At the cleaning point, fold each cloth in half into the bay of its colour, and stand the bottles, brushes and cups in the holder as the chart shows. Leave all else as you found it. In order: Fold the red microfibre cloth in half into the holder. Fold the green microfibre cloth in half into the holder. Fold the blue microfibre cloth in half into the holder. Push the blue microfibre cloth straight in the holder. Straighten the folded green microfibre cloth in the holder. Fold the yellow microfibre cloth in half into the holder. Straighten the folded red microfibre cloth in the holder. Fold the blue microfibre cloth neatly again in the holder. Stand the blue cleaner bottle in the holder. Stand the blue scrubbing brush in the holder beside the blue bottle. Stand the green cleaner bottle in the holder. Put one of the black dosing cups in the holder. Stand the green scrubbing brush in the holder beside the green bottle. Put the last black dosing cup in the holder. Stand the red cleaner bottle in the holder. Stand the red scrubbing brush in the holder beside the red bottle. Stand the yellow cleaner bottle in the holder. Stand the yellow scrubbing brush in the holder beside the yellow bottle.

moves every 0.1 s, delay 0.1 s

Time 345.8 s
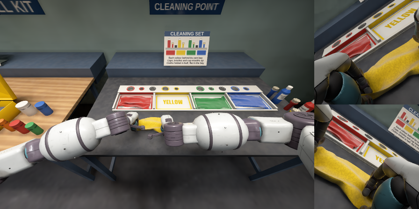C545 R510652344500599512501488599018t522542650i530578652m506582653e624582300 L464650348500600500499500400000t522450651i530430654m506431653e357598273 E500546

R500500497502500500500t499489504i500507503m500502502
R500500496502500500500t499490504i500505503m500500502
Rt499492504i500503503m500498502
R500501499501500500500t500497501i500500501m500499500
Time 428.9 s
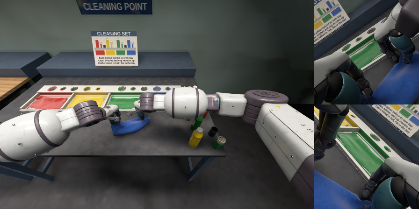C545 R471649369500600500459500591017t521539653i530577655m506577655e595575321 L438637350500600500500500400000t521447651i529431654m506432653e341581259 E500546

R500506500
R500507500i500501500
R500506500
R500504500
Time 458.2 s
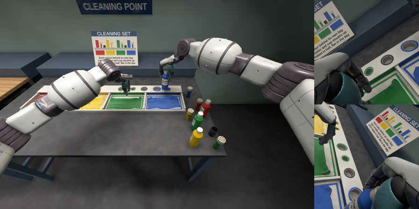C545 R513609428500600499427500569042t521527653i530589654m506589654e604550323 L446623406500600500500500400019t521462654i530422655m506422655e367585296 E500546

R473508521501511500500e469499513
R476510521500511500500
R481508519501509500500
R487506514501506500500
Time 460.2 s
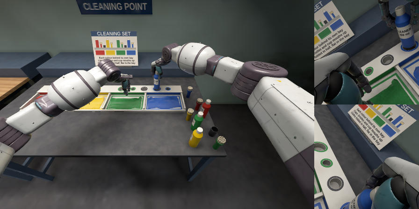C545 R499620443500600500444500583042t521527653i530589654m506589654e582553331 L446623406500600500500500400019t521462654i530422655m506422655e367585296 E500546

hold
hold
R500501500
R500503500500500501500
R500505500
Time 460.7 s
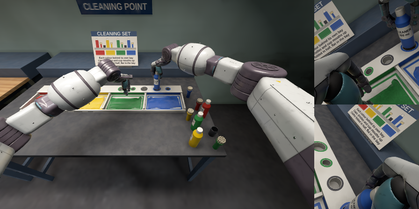C545 R499620443500600500444500583042t521527653i530589654m506589654e582554331 L446623406500600500500500400019t521462654i530422655m506422655e367585296 E500546

R501505500
R500504500
R500505500
R500505500
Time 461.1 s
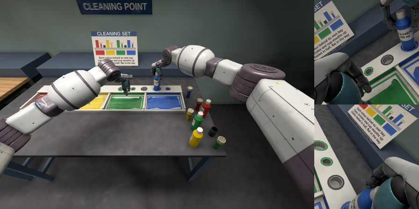C545 R499622443499600500444500583042t521527653i530589654m506589654e582555331 L446623406500600500500500400019t521462654i530422655m506422655e367585296 E500546

R500506500e499500500
R500505500e498499501
R500505500
R500506500
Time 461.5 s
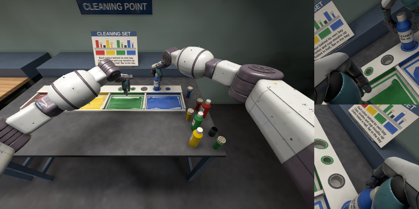C545 R499625444499600500444500583042t521527653i530589654m506589654e581556331 L446623406500600500500500400019t521462654i530422655m506422655e367585296 E500546

R500506500
R500506500
R500505500
R500506500
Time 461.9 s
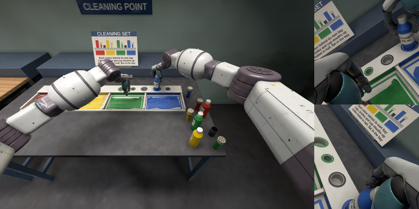C545 R499628444499600500444500583042t521527653i530589654m506589654e581557331 L446623406500600500500500400019t521462654i530422655m506422655e367585296 E500546

R500505500
R500505500
R500505500
R500506500
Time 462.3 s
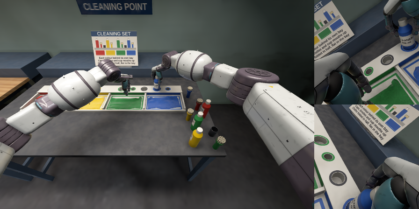C545 R499630444499600500444500583042t521527653i530589654m506589654e580559331 L446623406500600500500500400019t521462654i530422655m506422655e367585296 E500546

R500499500
hold
hold
hold
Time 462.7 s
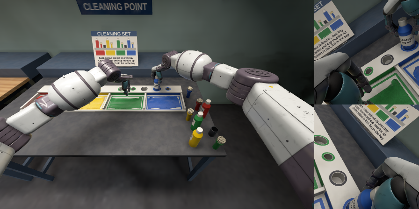C545 R499630444499600500444500583042t521527653i530589654m506589654e580559331 L446623406500600500500500400019t521462654i530422655m506422655e367585296 E500546

hold
hold
R500500500t501512498i500492498m500496499
Rt500504500i500497500m500499500
R500500499t500499500i500501500m500501500
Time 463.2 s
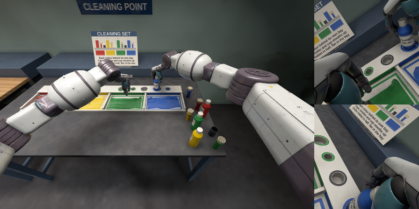C545 R499630444499600500444500583042t521527653i530589654m506589654e580559331 L446623406500600500500500400019t521462654i530422655m506422655e367585296 E500546

hold
Rt500499500i500501500m500501500
Ri500501500m500501500
Rt500497500i500503500m500503500
Rt500493500i500507500m500508500
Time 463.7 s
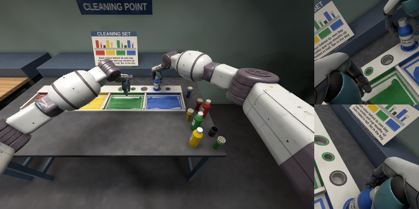C545 R499630444499600500444500583046t521525653i530592655m505591654e580559331 L446623406500600500500500400019t521462654i530422655m506422655e367585296 E500546

Rt500492500i500510500m500509500
hold
Rt500496500i500503500
Ri500499500
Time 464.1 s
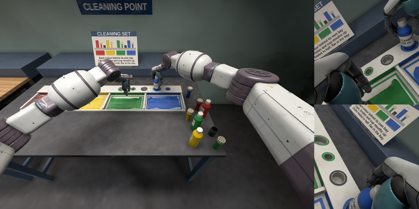C545 R499630444499600500444500583061t521518653i530600655m505599654e580559331 L446623406500600500500500400019t521462654i530422655m506422655e367585296 E500546

hold
hold
R500492500
R500483500
R500470501
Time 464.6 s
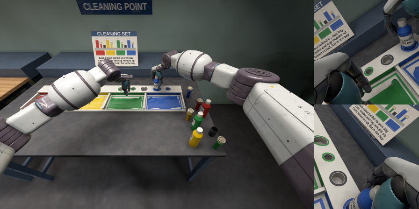C545 R499628444499600500444500583064t521516653i530600655m505601654e580559331 L446623406500600500500500400019t521462654i530422655m506422655e367585296 E500546

R500463500500500499500
R503461499e507477501
R507465498
R515472497
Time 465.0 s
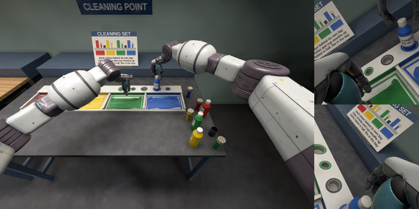C545 R500614444500600501444500583064t521516653i530600655m505601654e582552331 L446623406500600500500500400019t521462654i530422655m506422655e368585296 E500546

R521479495
R530488493
R535494491
R539499490e533498488
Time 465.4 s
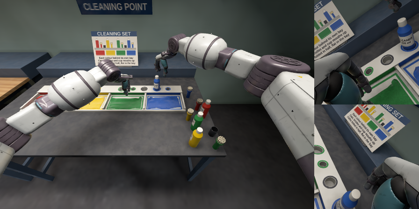C545 R509607441500600500444500583064t521516653i530600655m505601654e590548329 L446623406500600500500500400019t521462654i530422655m506422655e367585296 E500546

R539501490e533498486
R539504490e531501486
R539507490e530504485
R539511490e529505484
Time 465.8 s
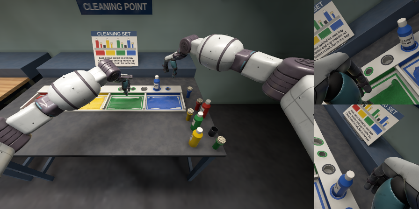C545 R524607437500600501444500583064t521516653i530600655m505601654e604547323 L446623406500600500500500400019t521462654i530422655m506422655e367585296 E500546

R538512489e528506483
R538512489e526506483
R538512490e525505483
R538512490
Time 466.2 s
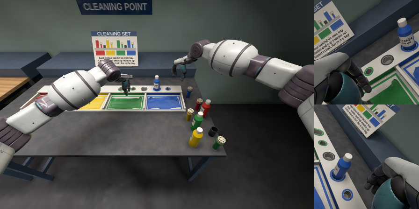C545 R540612433500600500444500583064t521516653i530600655m505601654e615550317 L446623406500600500500500400019t521462654i530422655m506422655e367585296 E500546

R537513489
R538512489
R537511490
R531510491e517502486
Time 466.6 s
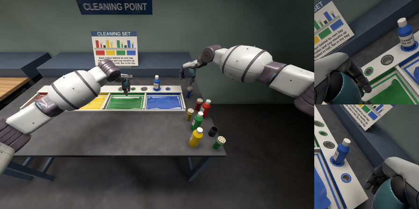C545 R555617428500600500444500583064t521516653i530600655m505601654e625552309 L446623406500600500500500400019t521462654i530422655m506422655e367585296 E500546

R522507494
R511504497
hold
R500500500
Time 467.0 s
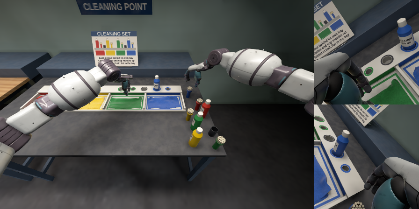C545 R562620426500600500444500583064t521516653i530600655m505601654e630553305 L446623406500600500500500400019t521462654i530422655m506422655e367585296 E500546

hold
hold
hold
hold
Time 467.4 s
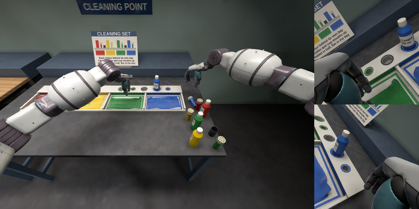C545 R563620426500600500444500583064t521516653i530600655m505601654e630553305 L446623406500600500500500400019t521462654i530422655m506422655e367585296 E500546

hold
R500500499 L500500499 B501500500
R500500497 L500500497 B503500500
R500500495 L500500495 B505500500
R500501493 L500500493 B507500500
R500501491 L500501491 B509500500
